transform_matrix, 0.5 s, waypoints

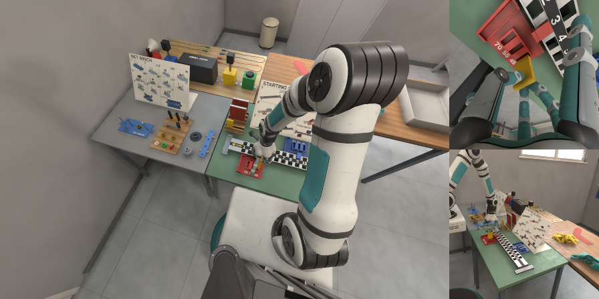R 404 122 129, -9 -9 -99, -1 -100 9, 9, tips 0 -13 146, 100 -33 140, 7 10 145, -7 10 145, -100 -32 140. Base. Camera 3 206 925, 44 13 -89, 29 -96 0
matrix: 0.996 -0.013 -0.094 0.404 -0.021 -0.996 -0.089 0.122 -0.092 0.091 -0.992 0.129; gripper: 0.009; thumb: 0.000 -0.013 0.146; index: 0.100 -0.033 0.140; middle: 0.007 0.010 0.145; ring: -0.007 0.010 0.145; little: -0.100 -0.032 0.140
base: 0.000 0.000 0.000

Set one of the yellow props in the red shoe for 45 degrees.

matrix: 0.995 -0.021 -0.096 0.401 -0.030 -0.996 -0.089 0.120 -0.093 0.092 -0.991 0.123; gripper: 0.000; thumb: 0.000 0.004 0.135; index: 0.100 -0.032 0.140; middle: 0.002 -0.001 0.138; ring: -0.002 -0.001 0.139
